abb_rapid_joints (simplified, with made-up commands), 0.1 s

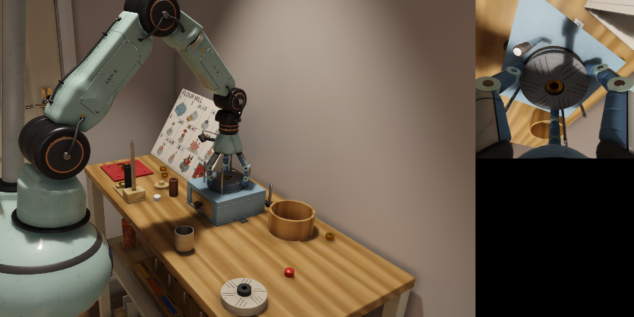R joints -8 28 103 -1 41 8, 481 67 105, 1 0 -100, 100 1 1, 102, tips 0 -59 147, 51 29 147, -52 30 147. Torso joints 283. Base. Camera -203 -941 641, 54 76 -36, 82 -57 5
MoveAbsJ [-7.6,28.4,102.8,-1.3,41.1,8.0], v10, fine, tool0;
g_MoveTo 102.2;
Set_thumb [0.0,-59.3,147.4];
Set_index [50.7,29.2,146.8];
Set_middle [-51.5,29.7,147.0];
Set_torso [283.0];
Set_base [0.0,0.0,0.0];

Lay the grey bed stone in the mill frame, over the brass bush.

MoveAbsJ [-7.6,28.6,103.2,-1.3,40.5,8.0], v30, fine, tool0;
g_MoveTo 87.2;
Set_thumb [0.0,-39.3,146.4];
Set_index [13.6,13.2,140.8];
Set_middle [-14.7,14.5,141.0];
Set_base [-0.1,0.1,0.0];
